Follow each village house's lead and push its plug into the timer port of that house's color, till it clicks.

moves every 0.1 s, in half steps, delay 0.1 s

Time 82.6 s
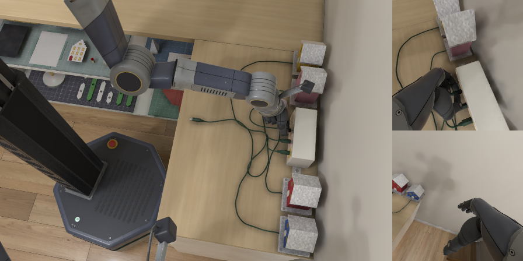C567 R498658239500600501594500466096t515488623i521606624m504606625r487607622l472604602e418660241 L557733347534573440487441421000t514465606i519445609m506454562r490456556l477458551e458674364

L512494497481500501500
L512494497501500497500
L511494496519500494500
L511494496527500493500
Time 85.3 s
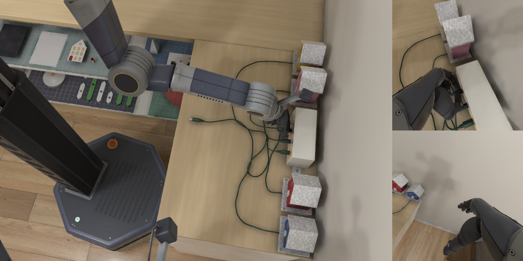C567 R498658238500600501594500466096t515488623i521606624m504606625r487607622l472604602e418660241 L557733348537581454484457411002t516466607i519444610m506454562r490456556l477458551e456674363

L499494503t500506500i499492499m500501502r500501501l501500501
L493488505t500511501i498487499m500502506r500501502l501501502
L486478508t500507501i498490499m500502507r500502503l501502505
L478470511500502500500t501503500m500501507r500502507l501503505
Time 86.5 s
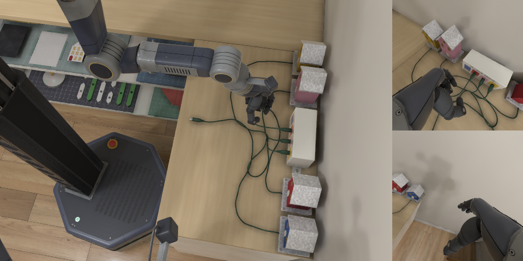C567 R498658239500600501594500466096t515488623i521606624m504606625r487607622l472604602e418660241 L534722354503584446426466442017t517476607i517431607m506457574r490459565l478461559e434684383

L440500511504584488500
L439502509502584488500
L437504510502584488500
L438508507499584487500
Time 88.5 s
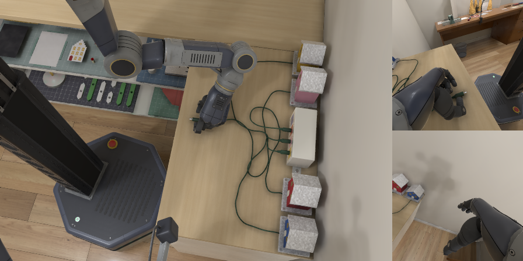C567 R498658239500600501594500466096t515488623i521606624m504606625r487607622l472604602e418660241 L492737360457590508518500598017t517476607i517431607m506457574r490460566l478461559e448681379

L498508501500504500500t500495500i500505501
L498518501502506499500
L500520500501504497500
L498518501i501506500
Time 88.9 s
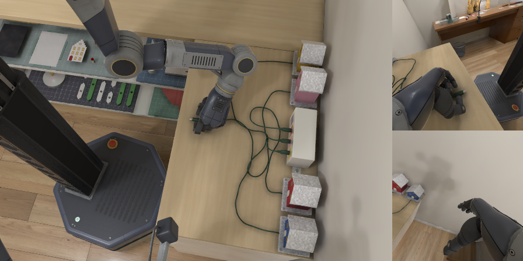C567 R498658238500600501594500466096t515488623i521606624m504606625r487607622l472604602e418660241 L492740360458590510521499598011t517471607i517435609m506457574r490460566l478461559e449681379

L499512503i501506499
L499506503t500498499i501506499
Lt500497500i500506500
Lt500496500
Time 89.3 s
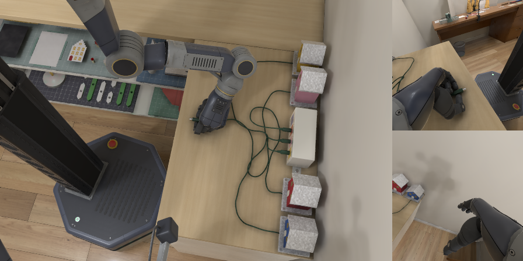C567 R498658239500600501594500466096t515488623i521606624m504606625r487607622l472604602e418660241 L492742360458590510521499598005t518469606i518442608m506457574r490460566l478461559e450681379

Lt500496500i501505500
Lt500499500i500501500
Lt500499499i500503498m500500499r500500499
Lt500496497i501505496m500500497r500500497l501500497
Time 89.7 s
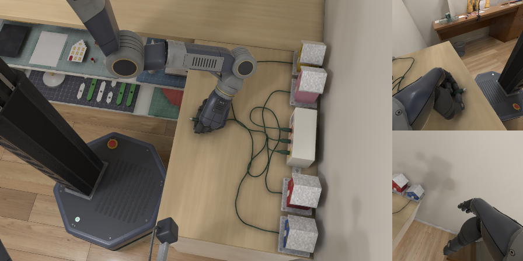C567 R498658238500600501594500466096t515488623i521606624m504606625r487607622l472604602e418660241 L493742360458590510521499598002t518467606i519444608m506457574r490460566l478461559e450681379

L496496501t501493497i502507496
L498490501t500495497i501506497m500500497r500500497
L501480502500494500500t500497499i500505499m500500497r500500497l501500498
L503472503503484501500t500498499i500504499m500500497r500500497l500500498
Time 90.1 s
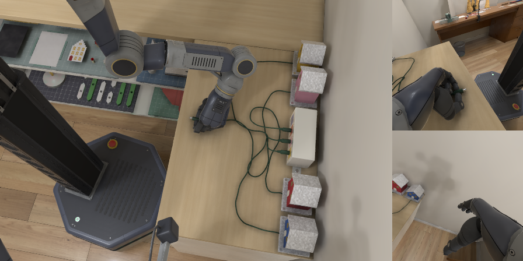C567 R498658239500600501594500466096t515488623i521606624m504606625r487607622l472604602e418660241 L493740360458590509519499598000t518466606i519444608m506457570r490460562l479461556e449681379

L512470502504460500500m500500497r500500497l500500498
L520470503508438499500m500500497r500499498l500499498
L528474506512426502500
L537480507510418504500i501505497m500499498r499499499l500499499
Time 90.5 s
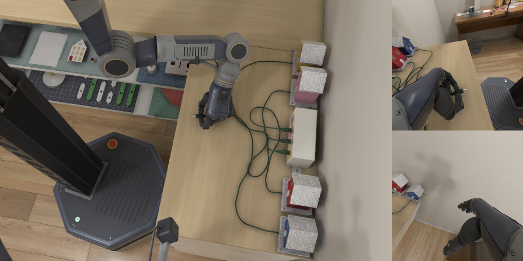C567 R498658239500600501594500466096t515488623i521606624m504606625r487607622l472604602e418660241 L497734360456590496477493597001t518466606i519444608m507457567r491459559l479460554e442683381

L545488506510416504500t500497498m500499498r499499498l500499498
L552492505511416506500t500496498i501506496m500499498
L555494504509416507500i501507496m500499498r500499498
L555496504507414508500t501495497l500499499
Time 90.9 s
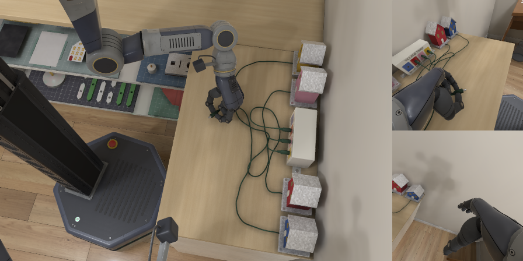C567 R498658239500600501594500466096t515488623i521606624m504606625r487607622l472604602e418660241 L509732360461589476424484563001t517466606i519444608m507455564r490459557l478459552e434684384

L553496504504414511500t501494497i502508496m500500499r500499499
L553498503504416511500m500500499r500499499
L554498500502416510500r500499499
L554500500500414511500
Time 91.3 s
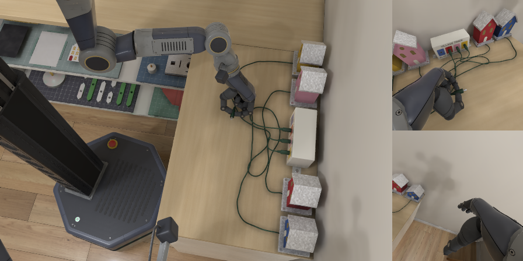C567 R498658239500600501594500466096t515488623i521606624m504606625r487607622l472604602e418660241 L522731360476587457403475503001t518466606i520445608m507455563r490458556l478458551e431684386

L552502501498414512500
L553504498496414512500
L551504497494414511500e529494460
L546504497493416509500
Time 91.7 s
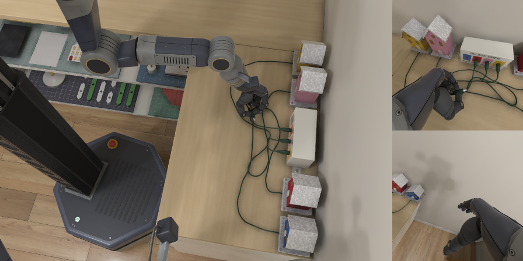C567 R498658239500600501594500466096t515488623i521606624m504606625r487607622l472604602e418660241 L535732359500585447424466445001t518466606i520445608m507455563r490457556l478458551e435683380

L541504494492422507500
L537504496493428505500
L531504496493438505500
L525504497494450502500t501496498i500506497
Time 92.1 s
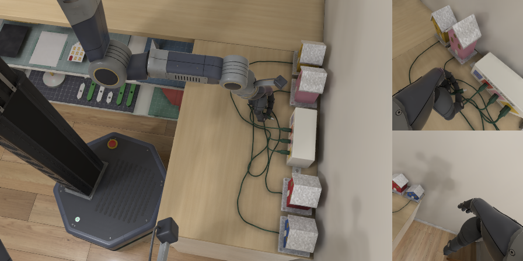C567 R498658238500600501594500466096t515488623i521606624m504606625r487607622l472604602e418660241 L546733358527582450468458415001t518466606i520445608m507455563r490457556l478458551e443681371

L519502499496462501500t501498499i499504498
L514500499496474501500m500500501r500500501
L511500500498486501500l501501501
L504500500498494501500m500501502
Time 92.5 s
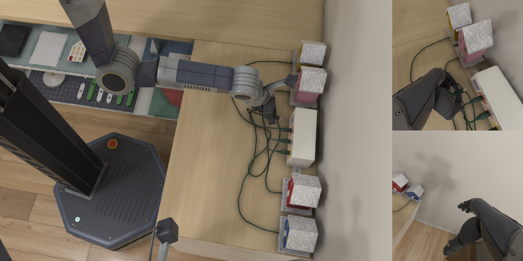C567 R498658238500600501594500466096t515488623i521606624m504606625r487607622l472604602e418660241 L549733357535581453483457412002t518466607i519444608m507455563r490457557l478458551e447678366

L501500502
hold
hold
L506498500499500498500
L513498499
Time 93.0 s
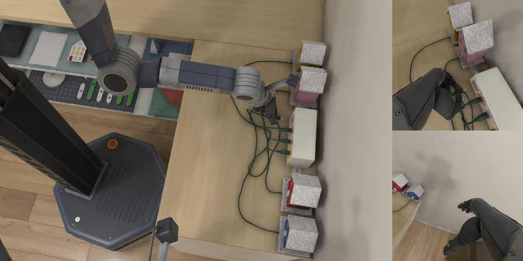C567 R498658238500600501594500466096t515488623i521606624m504606625r487607622l472604602e418660241 L549734357535581453484456412001t518466607i519444608m507456565r490457557l479459552e448678366

L516498498500498500500
L516498498
L514498499501500497500
L509498501
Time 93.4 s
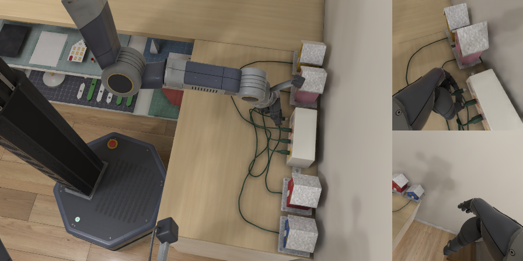C567 R498658238500600501594500466096t515488623i521606624m504606625r487607622l472604602e418660241 L553733357536581454485456411001t518466607i519444608m507456565r490457557l479459552e452676364

L506498500
L508498499
L506498500
L504498500
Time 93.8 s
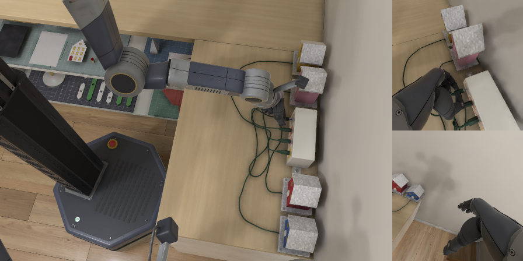C567 R498658238500600501594500466096t515488623i521606624m504606625r487607622l472604602e418660241 L556733356537581454484457411001t518466607i519444608m507456565r490457557l479459552e454675363

hold
Lt500498498r500500501
Lt500497498i501505497r499500500
Lt500496498i501506497m500499499l500500499
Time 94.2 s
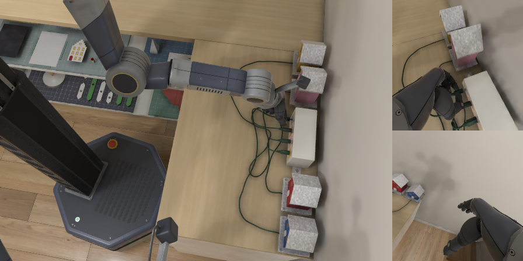C567 R498658238500600501594500466096t515488623i521606624m504606625r487607622l472604602e418660241 L556733356537581454484457411001t518466606i519444608m507456565r490458558l479459552e454675363

Lt501493497i502509495r500500499
L504498499t501486492i503514490m500499500l500500501
L507496497t503479487i505521484l500500501
L509494496t503477485i505523483l500499500
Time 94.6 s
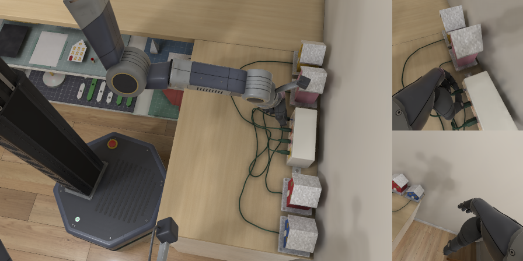C567 R498658239500600501594500466096t515488623i521606624m504606625r487607622l472604602e418660241 L556733356537581454484457411001t518465606i519445608m507455564r490458557l478459552e455675363

L511494496t503477485m500500499
L511494496r500499499
L513496495t504476485i506524482l500500499
L517496493m500500499
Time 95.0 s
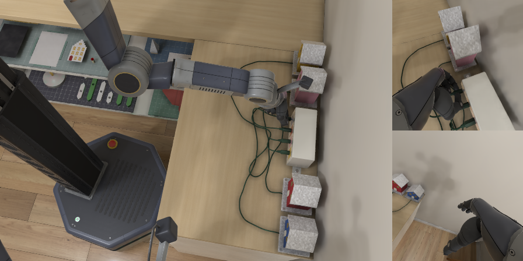C567 R498658239500600501594500466096t515488623i521606624m504606625r487607622l472604602e418660241 L557733356536581454485457411000t516465606i519444609m507455563r490457556l478458552e456674363

L517496493496500500500
L511496496484500502500
L510496498473500502500
L510496498467502503500
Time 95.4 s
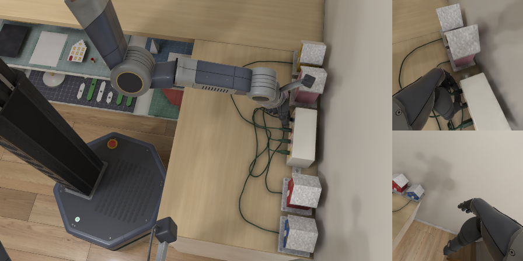C567 R498658239500600501594500466096t515488623i521606624m504606625r487607622l472604602e418660241 L558733356535578448486450415000t516464606i518445609m507455563r490457556l478458551e458673363

L510496498469502504500
L504496499494500500500
L497498499519500494500
L496498500531502492500
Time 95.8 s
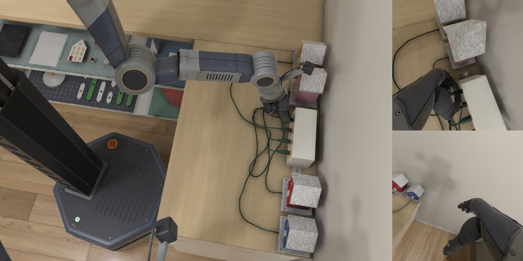C567 R498658239500600501594500466096t515488623i521606624m504606625r487607622l472604602e418660241 L558733356534572440487441421000t516465606i518445609m507455563r490457556l478458551e457674363

L492498501530502494500
L494498500520500496500
hold
Lt503477485i505523482
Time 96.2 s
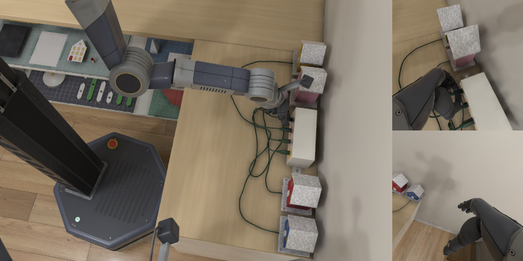C567 R499658238500600501594501466096t515488623i521606624m504606625r487607622l472604602e418660241 L558733356537581454484456411000t517465607i518445609m507455563r490457556l478458551e456674363

Lt503477484i506523482
Lt502481488i504519486
L498498501t501493496i502507496
L501498502t500501500i500499500
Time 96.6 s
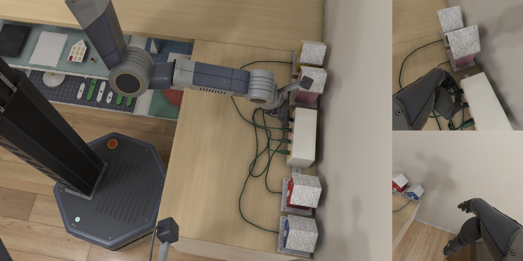C567 R498658239500600501594500466096t515488623i521606624m504606625r487607622l472604602e418660241 L558733356537581454484456411000t517465607i519445609m507455563r490457556l478458551e456674363

L503498501t500502500i499498500
L501494502t500503500i499497500
L494472507t500505501i499497500
L483442511t500511501i499487498m500501505r500502503l501502502
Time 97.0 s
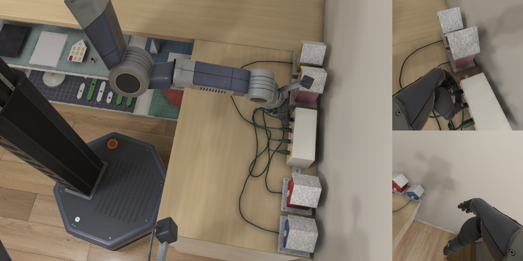C567 R499658238500600501594501466096t515488623i521606624m504606625r487607622l472604602e418660241 L557729357537581454484456411007t517470607i518441609m507455563r490457556l478458551e455674363

L471414514t499515501i498480498m500501506r500501503l500501502
L462398513t498512500m500500506r500502506l501502506e479504491
L454394510m500500506l500501503
L452402504i499498500m500500505l501502504
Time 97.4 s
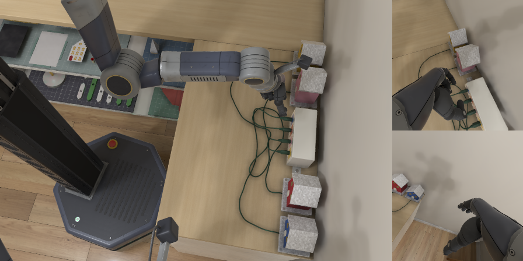C567 R498658239500600501594500466096t515488623i521606624m504606625r487607622l472604602e418660241 L550709359537580454484457411029t515483608i516422608m507456570r490459562l478460556e450676362

L460436501t500501499m500501504r500500502l501501503
L470474499r500500502
L483492500r500500502
Lr500500502l500499501
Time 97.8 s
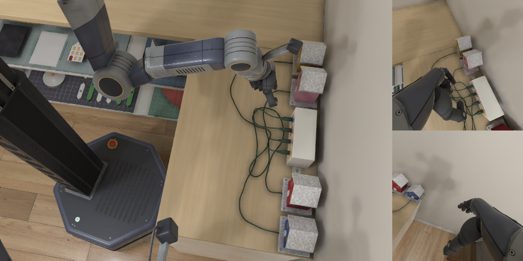C567 R498658238500600501594500466096t515488623i521606624m504606625r487607622l472604602e418660241 L543701359537581454484457411029t516484607i516422608m507457574r490459564l479462559e447677362

hold
hold
hold
Lm500500501
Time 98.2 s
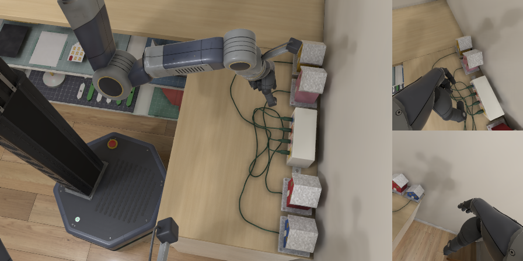C567 R498658238500600501594500466096t515488623i521606624m504606625r487607622l472604602e418660241 L543701359537581454484456411029t516484607i516422608m507457574r490459565l479461559e447677362

hold
hold
hold
hold
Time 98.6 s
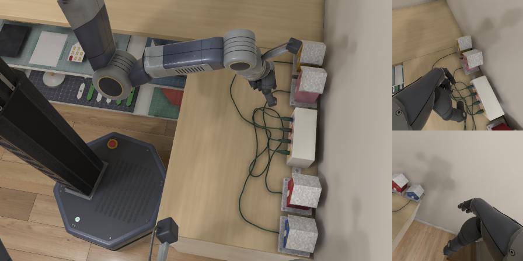C567 R498658238500600501594500466096t515488623i521606624m504606625r487607622l472604602e418660241 L543701359537581454484456411029t516484607i516422608m507457575r490459565l479461559e447677362

done
